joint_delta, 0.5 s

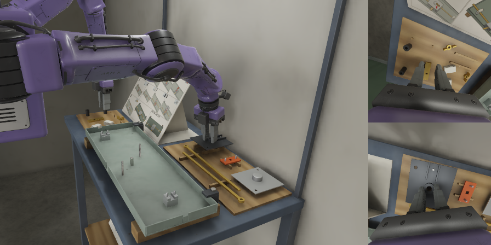R joints 93 -4 51 44 102 64 0, 656 -3 64, 19 9 -98, 41 -91 0, 24. L joints 130 6 -32 109 51 -36 136, 406 456 70, -1 0 -100, 18 -98 0, 29. Torso joints 823. Base. Camera 92 -778 483, 47 80 -36, 87 -49 5

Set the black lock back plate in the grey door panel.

R639572515731487552220477 L501500500501500501499500
